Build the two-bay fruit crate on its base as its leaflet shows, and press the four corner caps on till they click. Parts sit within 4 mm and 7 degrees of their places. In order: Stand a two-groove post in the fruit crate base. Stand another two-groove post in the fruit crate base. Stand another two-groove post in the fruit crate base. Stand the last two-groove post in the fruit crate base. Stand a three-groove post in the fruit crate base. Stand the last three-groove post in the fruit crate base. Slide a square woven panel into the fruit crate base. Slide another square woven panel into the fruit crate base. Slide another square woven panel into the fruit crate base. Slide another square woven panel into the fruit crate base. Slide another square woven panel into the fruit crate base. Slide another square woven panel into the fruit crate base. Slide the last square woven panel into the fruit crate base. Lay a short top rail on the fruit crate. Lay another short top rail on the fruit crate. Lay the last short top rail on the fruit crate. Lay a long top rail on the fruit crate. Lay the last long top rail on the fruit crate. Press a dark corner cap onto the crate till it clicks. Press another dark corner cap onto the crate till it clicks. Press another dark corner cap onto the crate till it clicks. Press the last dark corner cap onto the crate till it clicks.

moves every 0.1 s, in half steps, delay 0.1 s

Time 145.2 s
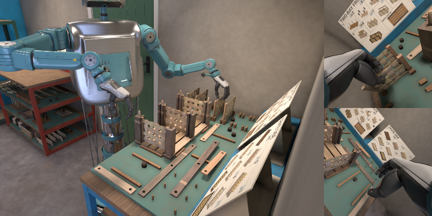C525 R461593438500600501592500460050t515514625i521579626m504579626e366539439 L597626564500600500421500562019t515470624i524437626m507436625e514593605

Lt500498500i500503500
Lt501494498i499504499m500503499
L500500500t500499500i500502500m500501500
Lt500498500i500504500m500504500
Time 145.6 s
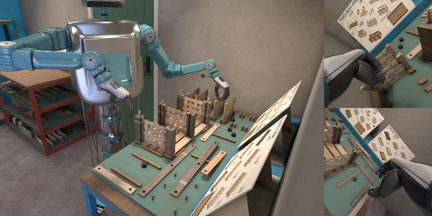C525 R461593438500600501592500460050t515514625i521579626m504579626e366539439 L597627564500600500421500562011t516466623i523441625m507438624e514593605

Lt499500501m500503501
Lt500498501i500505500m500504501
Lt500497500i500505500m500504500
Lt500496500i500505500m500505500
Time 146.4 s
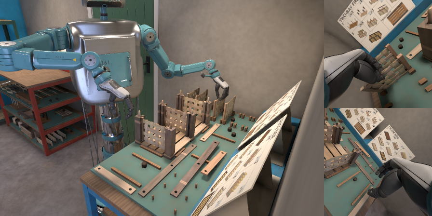C525 R461593438500600501592500460050t515514625i521579626m504579626e366539439 L597627564500600500421500562004t515466625i524447625m507447626e514593605

L500498500t501485495i498507498m499503497
L500482500i498507497m499504497
L500460500t501486495i498509497m500506497e510494499
L501436498
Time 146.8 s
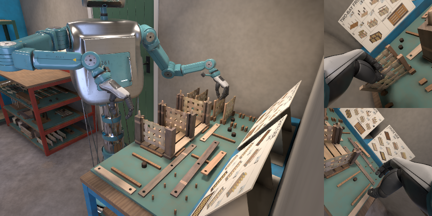C525 R461593438500600501592500460050t515514625i521579626m504579626e366539439 L597626564500600500421500561001t515463624i524447626m506446625e514593605

L498418495
L497406485
L496402470
L494408449498500499500
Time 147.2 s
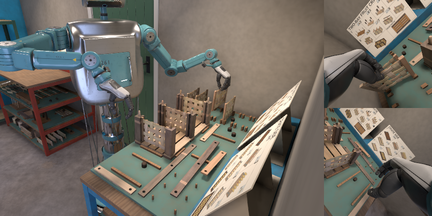C525 R461593438500600501592500460050t515514625i521579626m504579626e366539439 L596607562501600500421500561001t515463624i524448626m507446625e518590605

L492420432
L488436418
L482448408498500499500
L471456407
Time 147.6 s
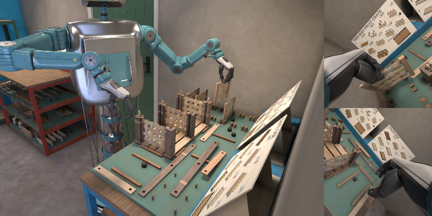C525 R461593438500600501592500460050t515514625i521579626m504579626e366539439 L594593549501600500421501561001t515463624i524448626m507446625e528584601

L458458411
L441460420498500499500
L430462428
L421464436496500498500
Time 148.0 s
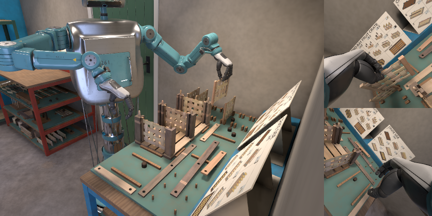C525 R461593438500600501592500460050t515514625i521579626m504579626e366539439 L584583529503600499421502561001t515463624i524448626m507446625e534581593

L415466442e518484480
L414470449498500499500e530464500
L419478456e536450506
L430488462t503486495e532452504
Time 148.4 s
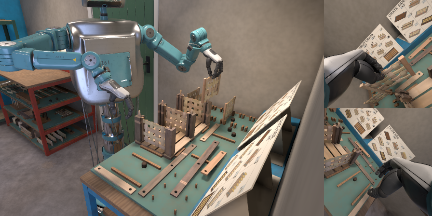C525 R461593438500600501592500460050t515514625i521579626m504579626e366539439 L567577518504600498421505561001t515463624i524448626m507446625e538578589

L440498467e526458503
L458510477e517470507
L475518487e508480514
L489514494e503490511
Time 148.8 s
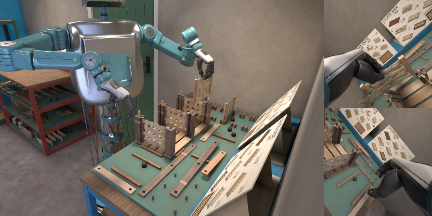C525 R461593438500600501592500460050t515514625i521579626m504579626e366539439 L556577512504600498421504561001t515463624i524448626m507446625e543569589

L496506498500500500500
L500502500
hold
hold
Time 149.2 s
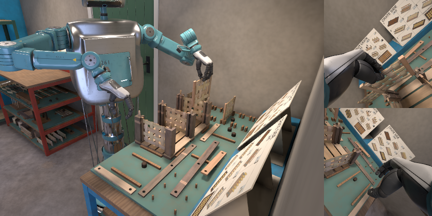C525 R461593438500600501592500460050t515514625i521579626m504579626e366539439 L555579512504600498421504561001t515463624i524448626m507446625e544568590

L502500501497496501500
L502502501495492502500
L502504501495490502500
L502508501495490502500
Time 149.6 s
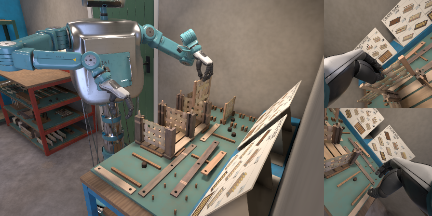C525 R461593438500600501592500460050t515514625i521579626m504579626e366539439 L555579512504600496419505558001t515463624i524448626m507446625e543568591

L502518501497492501500
L502528501
L500530500
L500524500
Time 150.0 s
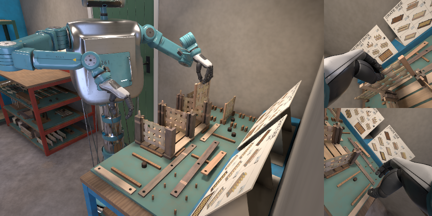C525 R461593438500600501592500460050t515514625i521579626m504579626e366539439 L555583512503600494416506554001t515463624i524448626m507446625e542570592

L500514500
hold
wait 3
L498498499
L498502499
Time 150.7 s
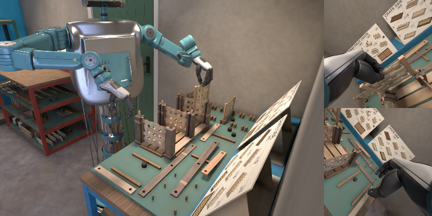C525 R461593438500600501592500460050t515514625i521579626m504579626e366539439 L555586512503600494416506554001t515463624i524448626m507446625e541572593

L500506500
L500508500
L500508500
L500512500
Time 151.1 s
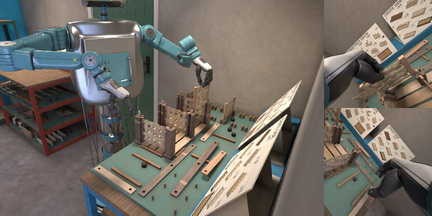C525 R461593438500600501592500460050t515514625i521579626m504579626e366539439 L555587512503600494416506554001t515463624i524448626m507446625e540572594

L500514500
hold
hold
L500500500
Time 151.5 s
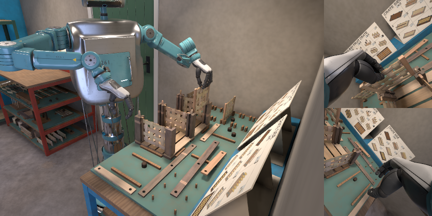C525 R461593438500600501592500460050t515514625i521579626m504579626e366539439 L555589512503600494416506554001t515463624i524448626m507446625e540573594

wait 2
L500516500
L500536500
L497560501
L498574499
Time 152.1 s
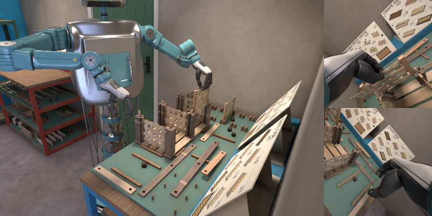C525 R461593438500600501592500460050t515514625i521579626m504579626e366539439 L555593512503600495416506554001t515463624i524448626m507446625e539574596

L500584500
L502584501t503486495m499505498
L499578502
L499566502
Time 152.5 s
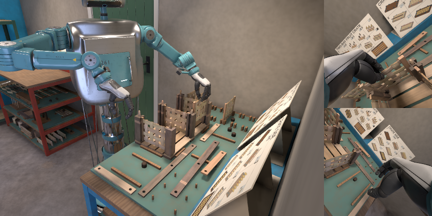C525 R461593438500600501592500460050t515514625i521579626m504579626e366539439 L555609512503600495416505554001t515463624i524448626m507446625e533579600

L498550499e487510507
L500536500
L500522500
L500514500
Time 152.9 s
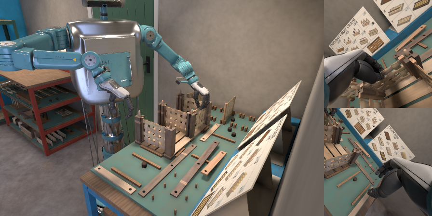C525 R461593438500600501592500460050t515514625i521579626m504579626e366539439 L555620512503600494416506554001t515463624i524448626m507446625e530582601

L500506500
hold
hold
Lt502493498i499504499m499503499
Lt499500500i500501500m500501500
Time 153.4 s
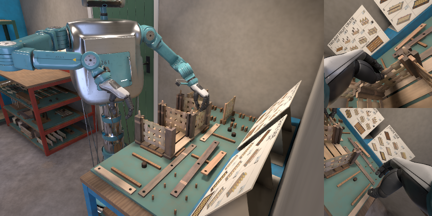C525 R461593438500600501592500460050t515514625i521579626m504579626e366539439 L555622512503600494416506554001t515463624i524448626m507446625e529582601

Lt500501500i500499500m500499500
Lt500501500i500497501m500498500
Lt500501500i500495501m500497500
Lt500502500i500497500m500497500
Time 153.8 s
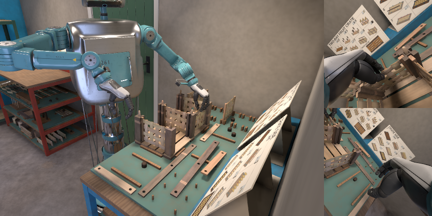C525 R461593438500600501592500460050t515514625i521579626m504579626e366539439 L555622512503600494416506554005t515465625i524445627m507444626e529582601

Lt500505500i499496498m500494500
Lt500503500i500492499
hold
hold
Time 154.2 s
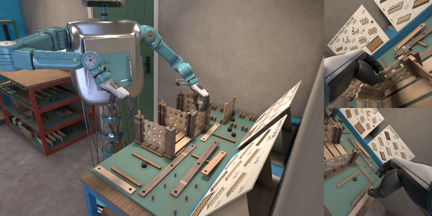C525 R461593438500600501592500460050t515514625i521579626m504579626e366539439 L555622512503600494416506554013t515468625i523442626m507439626e529582601

Li500499500
hold
L500490500t500504500i500496500m500496500
L500470500t500505500i500495500m500495500
L505446503
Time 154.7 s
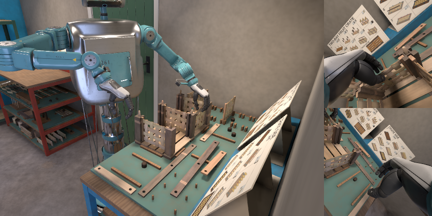C525 R461593438500600501592500460050t515514625i521579626m504579626e366539439 L555622512503600494416506554017t515469625i524437626m507437626e530582601

L515426510
L536428526502502501500
L562450550504504502500
L581476565504504502500
